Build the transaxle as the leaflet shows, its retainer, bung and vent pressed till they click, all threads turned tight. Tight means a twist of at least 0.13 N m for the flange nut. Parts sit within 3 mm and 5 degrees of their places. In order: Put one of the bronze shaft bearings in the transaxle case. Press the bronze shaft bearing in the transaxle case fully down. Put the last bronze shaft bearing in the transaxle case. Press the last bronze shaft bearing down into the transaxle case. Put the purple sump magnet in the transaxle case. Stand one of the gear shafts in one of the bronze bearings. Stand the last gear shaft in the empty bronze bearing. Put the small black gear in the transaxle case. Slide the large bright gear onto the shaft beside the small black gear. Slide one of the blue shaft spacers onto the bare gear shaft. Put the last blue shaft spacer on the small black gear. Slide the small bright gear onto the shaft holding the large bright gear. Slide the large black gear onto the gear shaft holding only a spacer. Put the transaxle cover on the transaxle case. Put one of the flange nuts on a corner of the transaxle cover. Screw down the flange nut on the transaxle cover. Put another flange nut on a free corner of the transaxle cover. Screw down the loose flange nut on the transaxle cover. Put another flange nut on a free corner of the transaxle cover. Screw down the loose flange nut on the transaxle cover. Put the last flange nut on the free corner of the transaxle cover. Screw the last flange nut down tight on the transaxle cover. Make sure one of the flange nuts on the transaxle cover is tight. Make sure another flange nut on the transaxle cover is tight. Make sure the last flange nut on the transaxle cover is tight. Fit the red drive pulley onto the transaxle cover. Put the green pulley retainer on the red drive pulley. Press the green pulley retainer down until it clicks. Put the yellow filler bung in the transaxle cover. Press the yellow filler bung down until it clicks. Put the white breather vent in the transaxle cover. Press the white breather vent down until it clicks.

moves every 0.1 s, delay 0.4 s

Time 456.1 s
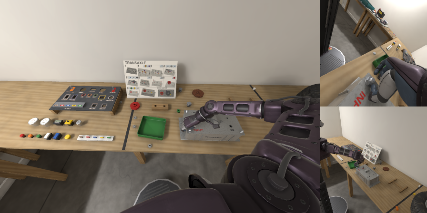C549 R538641324500600501402500479014t506521590i514558591m505537562r492533555l482533550e598558292 E480550

R516499504500501500500t506502499m500499500
R507500509t497500500
R497501507t494499500
R493500507t494499500
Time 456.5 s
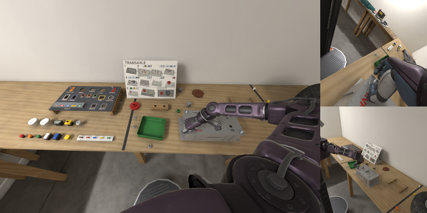C549 R540641320500600500402500479014t515520591i514558591m505537562r492533555l482533550e599557289 E480550

R493500510
R496501511
R499500512i499499500
R503500511
